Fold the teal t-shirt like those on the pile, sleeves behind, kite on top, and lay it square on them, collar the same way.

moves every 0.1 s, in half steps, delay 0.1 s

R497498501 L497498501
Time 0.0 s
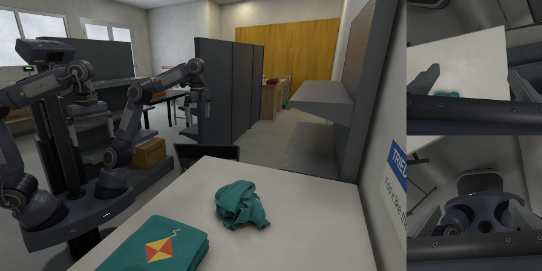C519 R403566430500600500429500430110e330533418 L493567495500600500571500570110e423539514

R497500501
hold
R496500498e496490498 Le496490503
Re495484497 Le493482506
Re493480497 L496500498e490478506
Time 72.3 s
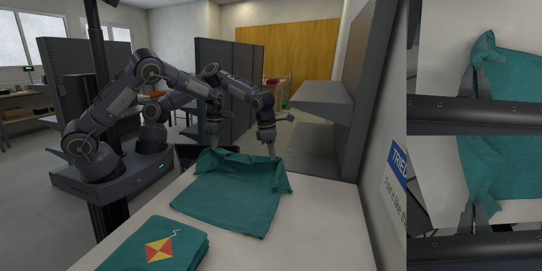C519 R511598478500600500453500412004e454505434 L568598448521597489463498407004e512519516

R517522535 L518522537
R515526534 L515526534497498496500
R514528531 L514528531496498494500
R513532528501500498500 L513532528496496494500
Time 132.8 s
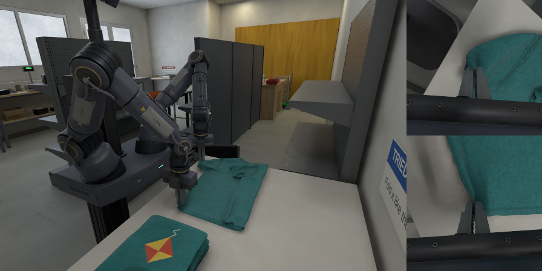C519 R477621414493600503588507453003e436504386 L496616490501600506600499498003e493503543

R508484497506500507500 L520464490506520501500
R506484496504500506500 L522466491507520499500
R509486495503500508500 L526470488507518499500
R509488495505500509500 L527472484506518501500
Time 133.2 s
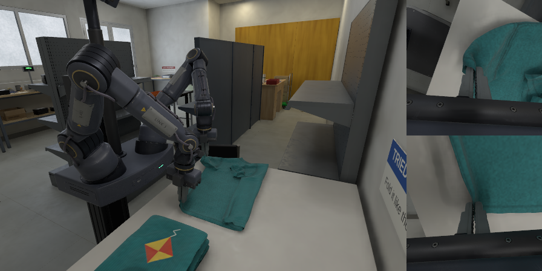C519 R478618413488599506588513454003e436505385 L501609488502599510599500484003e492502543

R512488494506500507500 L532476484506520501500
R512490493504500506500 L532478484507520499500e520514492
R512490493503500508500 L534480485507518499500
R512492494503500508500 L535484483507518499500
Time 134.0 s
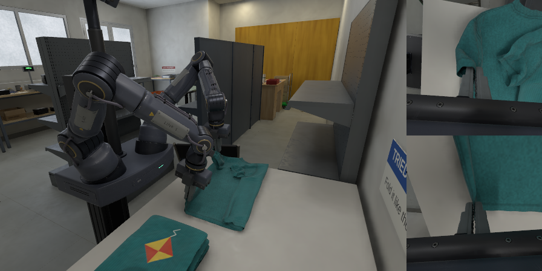C519 R484615410477597512585526455003e439510382 L515601481505598518591503458003e499506538

R512498493503500508500 L537500482505516509500
R512500494503500508500 L533502482504514511500
R512502494504500506500 L532504484505512513500
R512504493504500506500 L533508482505514513500
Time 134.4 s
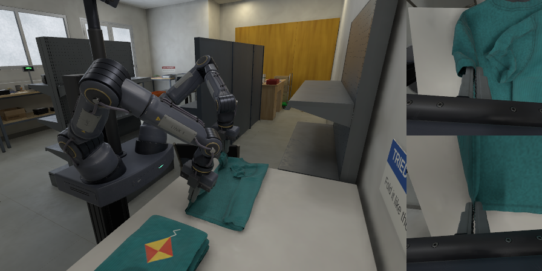C519 R488615409471595515584532456003e443514381 L524601476500598522584512447003e506513532

R512504493504500506500 L535512483505514513500
R512506494503500508500 L533514487505514513500e533544473
R510506494503500508500 L529516485505516513500
R509508495506500507500 L529518485505516513500
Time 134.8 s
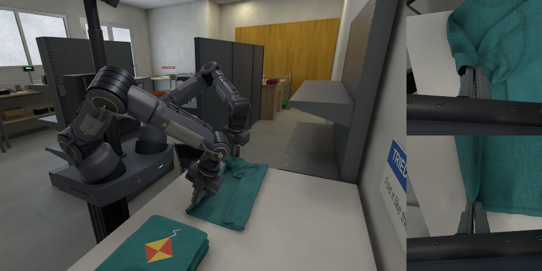C519 R490616407467593517582537457003e446518381 L531604473493596526577521440003e511520528

R509510495506500507500 L527522486505516513500
R509512495503500508500 L524526487505516513500
R508512497503500508500 L522530491505516513500
R506512496506500507500 L520532492507516514500
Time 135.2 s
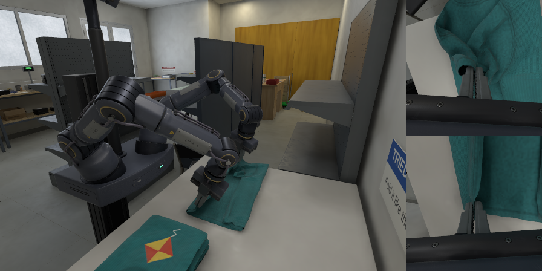C519 R493618406461590520580543458003e450523381 L537608470486594530567531432003e516528521

R504512495506500507500 L515532492507516514500
R504512497503500508500 L510530494506516516500
R503512499503500508500 L506528496505516513500
R500512500504500506500 L505526498504514511500
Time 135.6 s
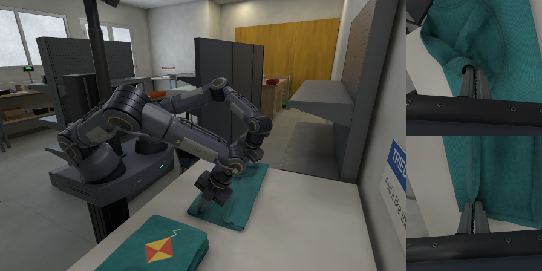C519 R494621405456587523577549459003e454529381 L541616468479591537554542427003e520537513

R498508499503500504500 L503520499503508508500
R498506499501500503500 L501514498502506505500
L500508500
R499500502
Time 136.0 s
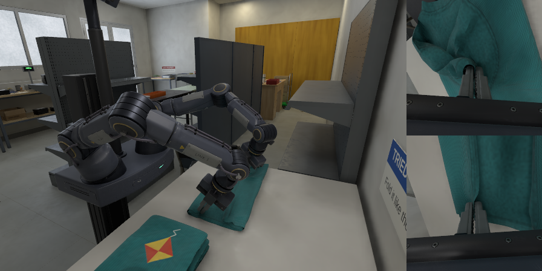C519 R495623405453585525575553460003e456532381 L542620468476588540545547424003e521542509

hold
hold
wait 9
R498498499 L501498498
R501498498
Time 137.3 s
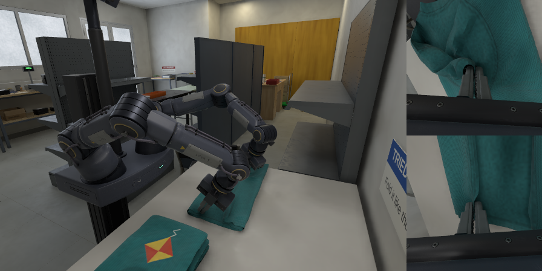C519 R495623405453585525575553460003e456532381 L542621468476588541545547424003e521542509

R502498496 L504498497
R504500497 L506498496
R504500497 L507498494
R504498497 L507498494
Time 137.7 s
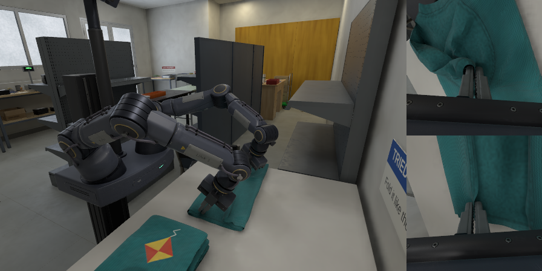C519 R495623404453585525575553460003e456533381 L543621467476588541545547424003e521543508

R503498495 L506498496
R502498496 L506498496
R501498498 L504498497
R501498498 L501498498
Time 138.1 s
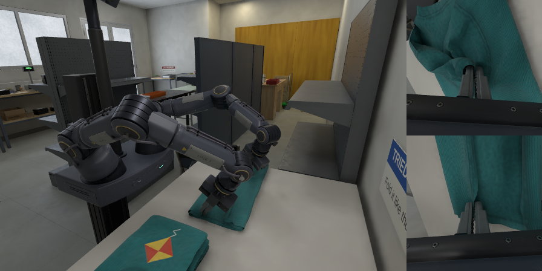C519 R496623404453585525575553460003e457534382 L545621466476588541545547424003e521544506

R500498500
hold
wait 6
R498496499500500500515 L498496499500500500515
hold
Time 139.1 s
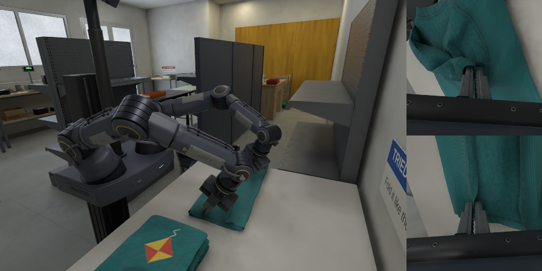C519 R497623403453585525575553460003e457534382 L546621466476588541545547424003e521544506

R497494501 L497494501
R497494501 L499494502
hold
hold
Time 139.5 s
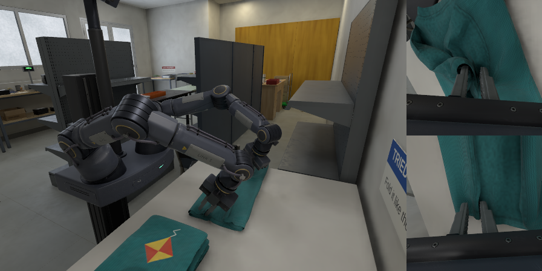C519 R497622403453585525575553460018e457533382 L546620465476588541545547424018e521544506

hold
L497498501
R503496499500500500504 L499494497500500500504
R509488495 L505488494
R514482493 L510480489e500508487
R518478491 L513476486
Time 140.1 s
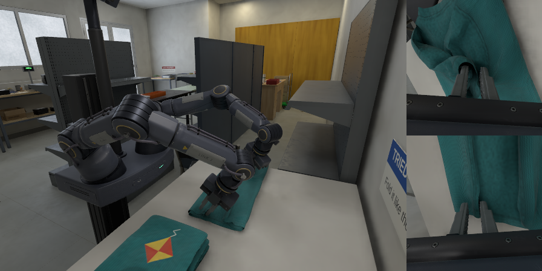C519 R498621403453585525575553460018e457533382 L546619465476588541545547424018e520543505

R515476492498504499511 L513474486498502499511
R512476493495510497500 L511474490495504497500
R505478494491516496500 L509476495493504497500
R502480496487522494500 L507478499491506496500
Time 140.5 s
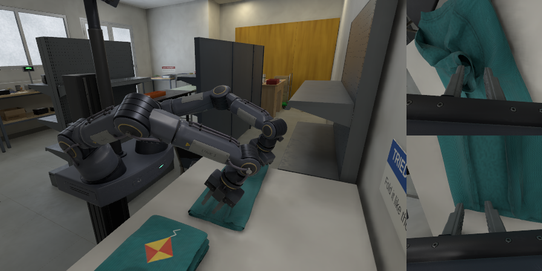C519 R501617401454585525574552457033e457532383 L550614462477589539544545422031e520543502

R496484500486524493500 L504480502488508497500
R491482500484526492500 L504482506486510496500
R488484501484528492500 L500484509486510496500
R490484502484528492500 L500482509486510496500
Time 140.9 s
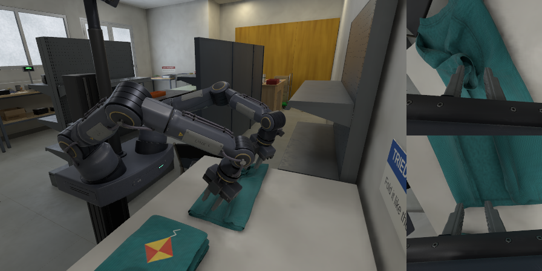C519 R501613400462590523567543440033e453525383 L551610462482593533540538417031e520539507

R491484500484526492500 L501482507486508496500
R489484499484526492500 L501484507488508497500
R489484499484526492500 L501484507488510497500
R491484500484526492500 L501484507486510496500
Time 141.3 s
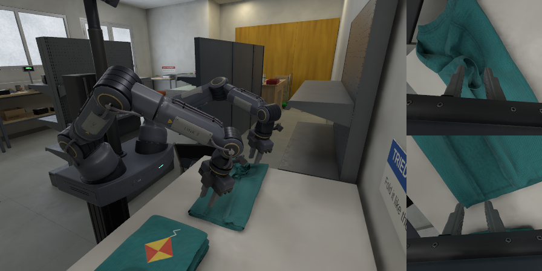C519 R499610401472594518555531423033e448516384 L552606464486596525536529411031e519535514

R491486500486524493500 L501486507488508497500
R491488500487522494500 L501486507490506498500
R494490499491516496500 L500488504492506498500
R496490500495510497500 L500492504495504497500
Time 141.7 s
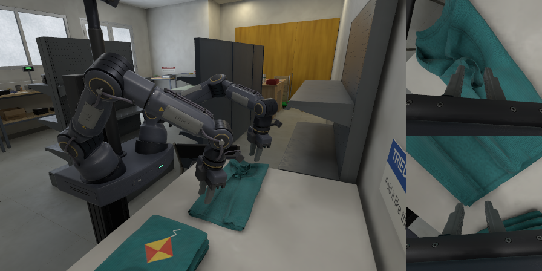C519 R498607400480597512541519411033e443509387 L552603465490598518530520407031e518532521

R496494500496508498500 L499494502496502498500
R496496500
hold
hold
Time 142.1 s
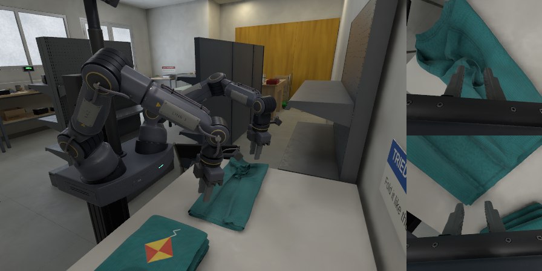C519 R497606400482598510536516408033e442507388 L553602466491599515529517406031e517531523

L496500503498504499503
L496502505498510499500
L495504506496516498500
L493504506494520499500
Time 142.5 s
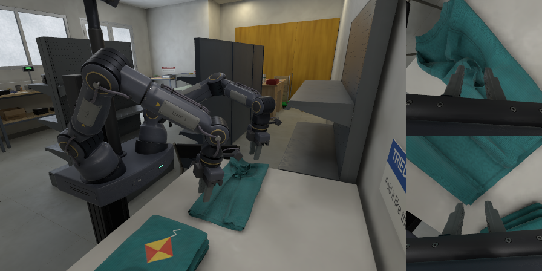C519 R497606401482598510536516408033e442507388 L552603466492599514524516404034e517531524

L491506509494524499500e500508522
L493506510494528499500
L491508509492530498500
L490508511492530498500
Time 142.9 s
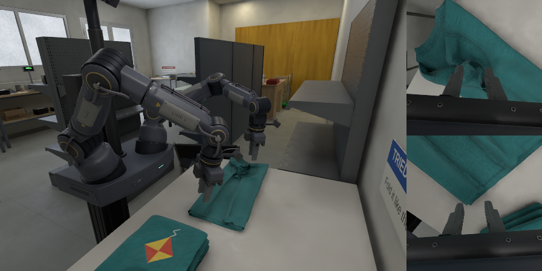C519 R497606401482598510536516408033e442507388 L551605468495599511506511401034e517531529

L490508511492532498500
L491508509492530498500
L490508511492530498500
L490508511492530498500
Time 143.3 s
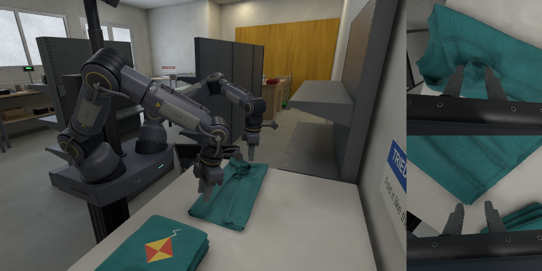C519 R497606401482598510536516408033e442507388 L549607470498600505483505402034e516531535

L491510509494530499500
L489514508494528499500e500516524
L489522508495526497500
L491530509498522499500
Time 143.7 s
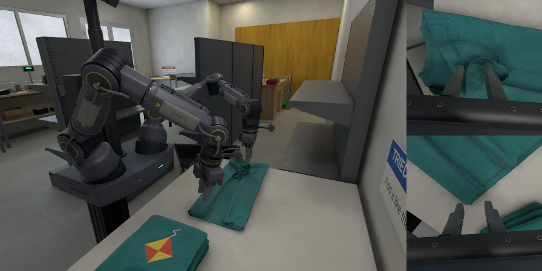C519 R497606401482598510536516408033e442507388 L548610472500600500462500408034e515532540

L493534506500514500500
L494536504500506500500
L495534502500502500500
L497530501
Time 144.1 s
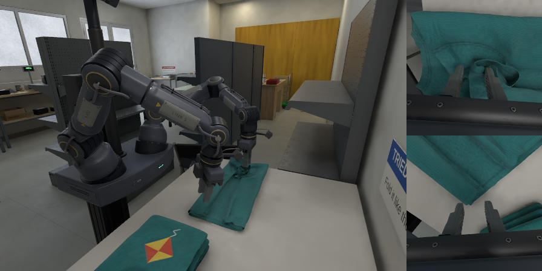C519 R497606401482598510536516408033e442507388 L547617474500600500454500411034e515536542

L497522501
L497516501
L498508499
L498502499500500500497
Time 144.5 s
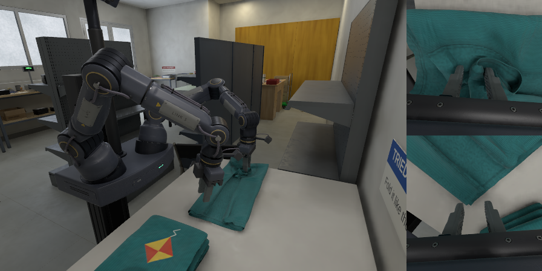C519 R497606401482598510536516408033e442507388 L547622474500600500454500411034e516539542

L498498499500500500496
L497498501500500500490
L497498501500500500490
hold
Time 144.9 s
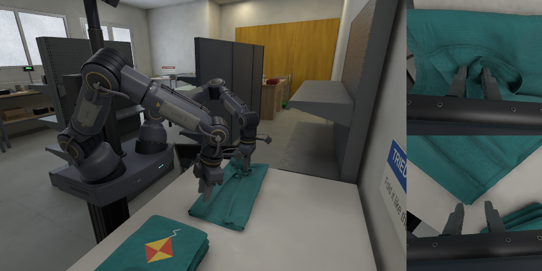C519 R497606401482598510536516408033e442507388 L547622474500600500453500411022e516539542

hold
L498498499501500498490
L498498499501500498490
L498498499500500500494
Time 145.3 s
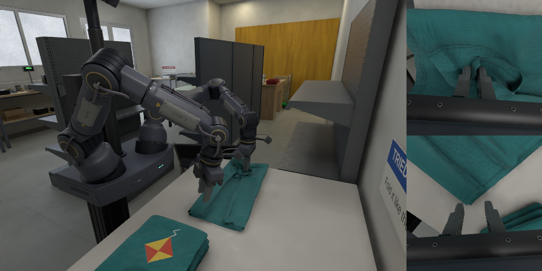C519 R497606401482598510536516408033e442507388 L547622473500600500453500411012e516539542

L500498500500500500494
hold
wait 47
L499496502499500502500
L503492504496500503500
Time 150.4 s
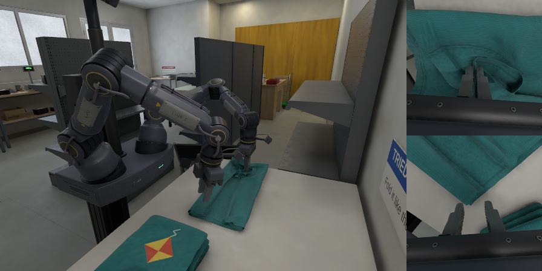C519 R497606401482598510536516408033e442507388 L547622473500600500453500411003e517539541

L505488504496500503500
L506486505496500505500
L506484505495500506500e499512511
L508482506492500507500
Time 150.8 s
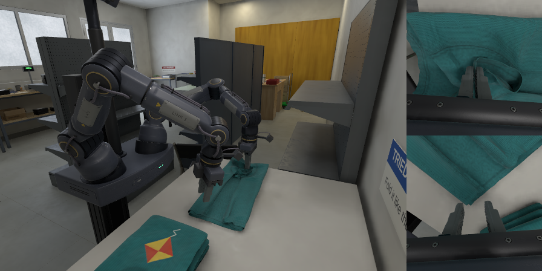C519 R497606401482598510536516408033e442507388 L548620474497600498453497412003e516539543

L509482504492500507500
L511482505493500506500
L512486503494500508500
L513490502494500508500
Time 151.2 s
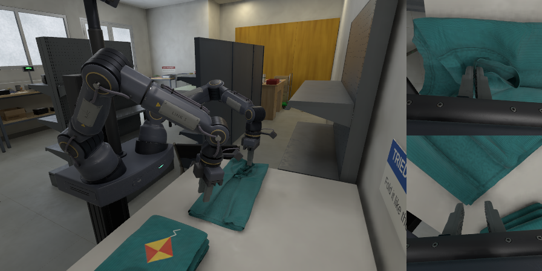C519 R497606401482598510536516408033e442507388 L551616476492599492454489412003e516541546

L515496496492500507500
L514500493491500509500
L513506491491500509500
L510508487492500507500
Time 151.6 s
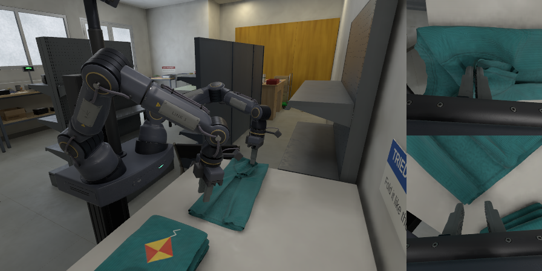C519 R497606401482598510536516408033e442507388 L554616475484598486455480413003e517545545

L506512487492500507500
L502512487495500506500
L499512488496500505500
L499510488496500505500
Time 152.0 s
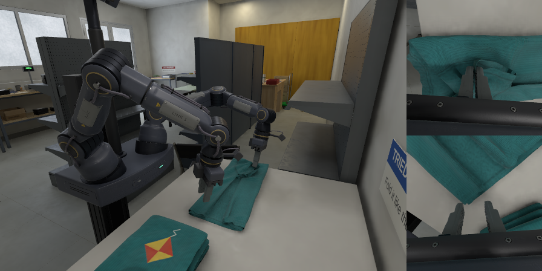C519 R497606401482598510536516408033e442507388 L556619472480596482456474414003e518549543

L500510491496500503500
L499506493497500501500
L497502496
hold
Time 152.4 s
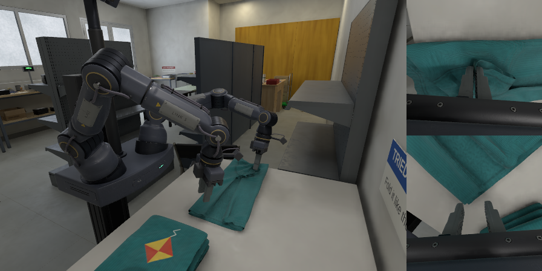C519 R497606401482598510536516408033e442507388 L556621470477595479457471415003e519551542

hold
L497496501500500500514
hold
L498494499
L498494499
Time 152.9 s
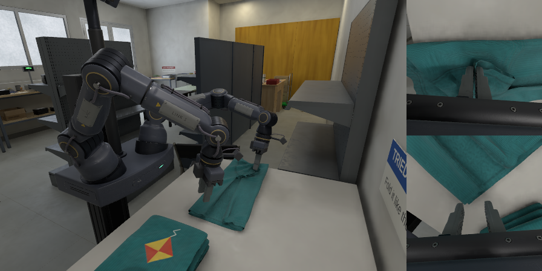C519 R497606401482598510536516408033e442507388 L556621470477595479457471415003e519551542

L498494499
hold
hold
hold
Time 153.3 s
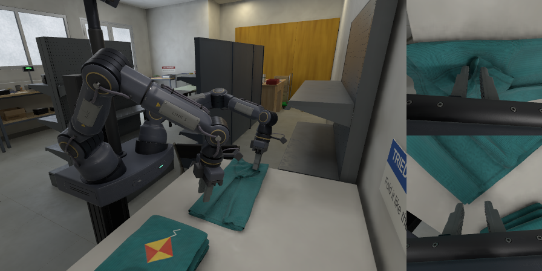C519 R497606401482598510536516408033e442507388 L556620470477595479457471415017e519551542

hold
R496500500498502499503 L503488504500500500505
R493500501497506496500 L507474508
R492500503495510496500 L509466504
R492502503495512496500 L506464496501500498519
R491502505495518496500 L500464480505500494500
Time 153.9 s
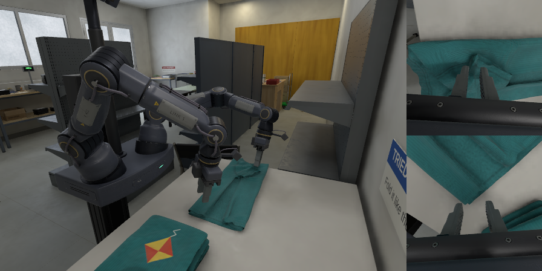C519 R496606401484598509532514406036e440506389 L558616471477595479457471415017e519549542

R489500504494524495500 L493464468507500490500
R488500503492528494500 L486466456509500486500e504476469
R487500505492528494500 L481468447510500485500
R488502506494526495500 L478474443510500485500
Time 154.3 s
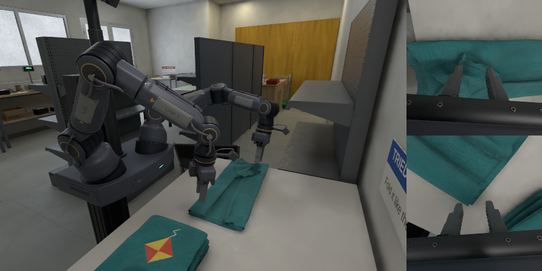C519 R495607402488599506517508402036e438502391 L557609465484597483455477414036e519543537

R488502506494528493500 L477474441509500486500
R489500504495526496500 L477478441510498489500
R491500505495522496500 L474484439509498491500
R494500504497520496500 L472490438505500494500e503498446
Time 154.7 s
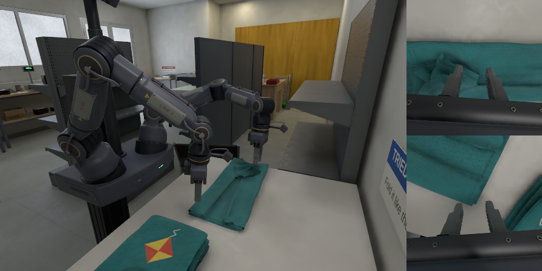C519 R493607403493600504497503400036e436499393 L552604452493599490454488412036e519537527

R492500503497520496500 L470494437504502497500
R495500502497520496500 L470496437504500497500
R495500502498520499500 L470496437504500497500
R494502504498520499500 L470498437504500497500
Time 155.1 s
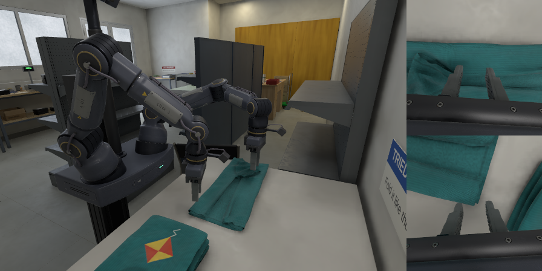C519 R492608403496600502482501402036e435497396 L547602439497600494453493412036e519537515

R494502504497520496500 L470500437504500497500
R495500502497518496500 L467498438504500497500e495510436
R496500503499518497500 L467498438504500497500
R496500503499520497500 L470500437504500497500
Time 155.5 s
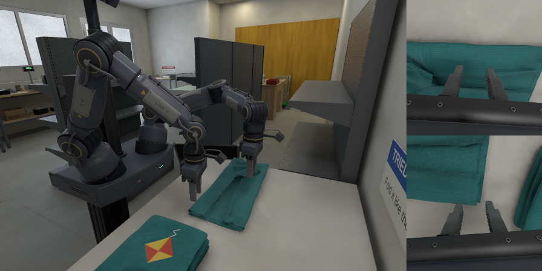C519 R491608404498600501468500405036e434496398 L540602425498600497453497412036e518537502

R496500503499518497500 L472502438504500497500
R496500503498514499500e500500500 L470504437503500499500
R495502502498510499500 L471508440
R496504503498506499500 L472512438
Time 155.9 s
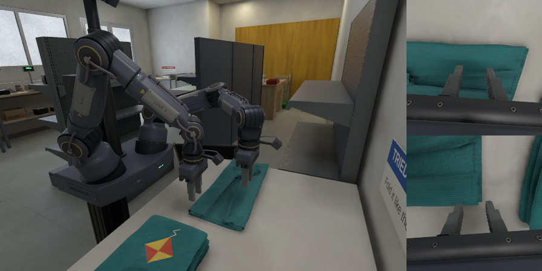C519 R490608404500600500456500410036e434495399 L534603412499600500453500412036e515539488

L471514440
R499502502 L473516441
L475516446501500498500
L477514451e470528446
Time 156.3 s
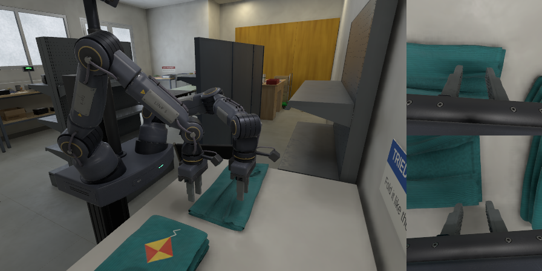C519 R490609405500600499453500412036e435495399 L528606398499600500453500412036e509543474

R497500501 L480512457
R499502502 L486510469
L489506477
L492502489
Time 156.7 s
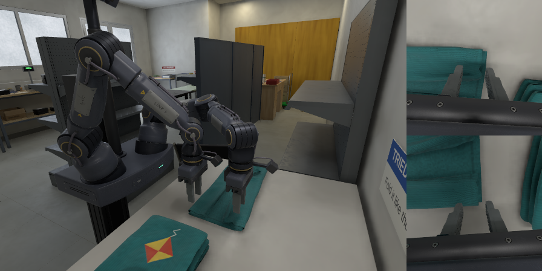C519 R490610405500600499454500411036e435496399 L524610388500600501453501412036e502548463

hold
L499498502
hold
hold
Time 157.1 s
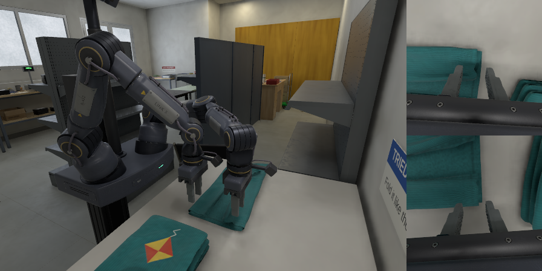C519 R490610405500600499454500411036e435496399 L523610387500600501453501412036e502548462

hold
hold
hold
R500498504 L500498504
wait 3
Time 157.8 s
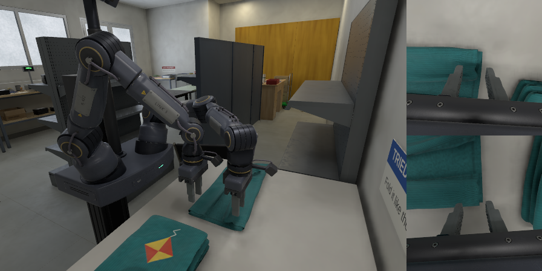C519 R490610405500600499454500411036e435496399 L524610387500600501453500412036e502548463

R498504499 L497504501
R498510499503500499500 L497510501
R498516499 L497518501501500498500
R500522500503500499500 L496522503503500499500
